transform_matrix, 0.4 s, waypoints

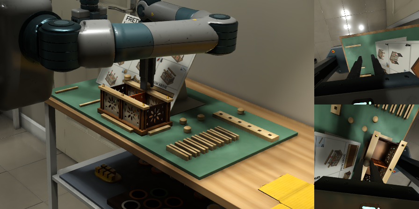R 527 -51 128, 0 0 -100, -98 -17 0, 24. L 516 265 165, 0 0 -100, 100 -1 0, 36. Camera -596 -1293 747, 64 67 -38, 74 -67 5
right matrix: 0.174 -0.985 -0.002 0.527 -0.985 -0.174 0.001 -0.051 -0.001 0.002 -1.000 0.128; gripper: 0.024
left matrix: 0.006 1.000 0.002 0.516 1.000 -0.006 -0.005 0.265 -0.005 0.002 -1.000 0.165; gripper: 0.036

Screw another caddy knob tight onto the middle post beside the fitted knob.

right matrix: 0.159 -0.987 -0.004 0.527 -0.987 -0.159 -0.003 -0.052 0.002 0.004 -1.000 0.127; gripper: 0.039
left matrix: 0.006 1.000 0.002 0.516 1.000 -0.006 -0.004 0.265 -0.004 0.002 -1.000 0.165
